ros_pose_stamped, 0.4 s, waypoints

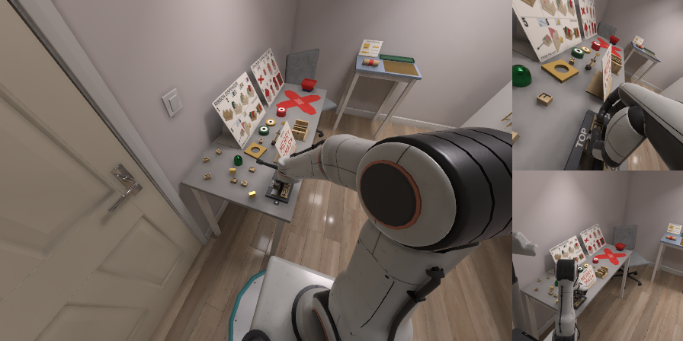R 539 244 32, 2 17 -99, 99 -11 0, 9, tips 24 45 154, 25 87 156, 9 64 90, -15 61 80, -32 59 73. Base. Camera 14 182 721, 60 21 -77, 33 -95 0
pose: {position: {x: 0.5394, y: 0.2440, z: 0.0321}, orientation: {x: -0.741, y: -0.666, z: -0.063, w: 0.058}}
gripper: {position: 0.0093}
thumb: {thumb_x: 0.0242, thumb_y: 0.0449, thumb_z: 0.1542}
index: {index_x: 0.0251, index_y: 0.0870, index_z: 0.1563}
middle: {middle_x: 0.0089, middle_y: 0.0640, middle_z: 0.0898}
ring: {ring_x: -0.0145, ring_y: 0.0610, ring_z: 0.0796}
little: {little_x: -0.0315, little_y: 0.0593, little_z: 0.0728}
base: {forward: 0.0000, left: 0.0000, turn_left: 0.000}

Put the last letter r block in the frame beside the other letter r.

pose: {position: {x: 0.5005, y: 0.3578, z: 0.1070}, orientation: {x: -0.605, y: -0.793, z: -0.042, w: 0.058}}
gripper: {position: 0.0193}
thumb: {thumb_x: 0.0243, thumb_y: 0.0381, thumb_z: 0.1542}
index: {index_x: 0.0243, index_y: 0.0945, index_z: 0.1563}
middle: {middle_x: 0.0089, middle_y: 0.0619, middle_z: 0.1052}
ring: {ring_x: -0.0145, ring_y: 0.0592, ring_z: 0.0916}
little: {little_x: -0.0300, little_y: 0.0558, little_z: 0.0838}
base: {forward: -0.0001, left: 0.0001, turn_left: 0.000}
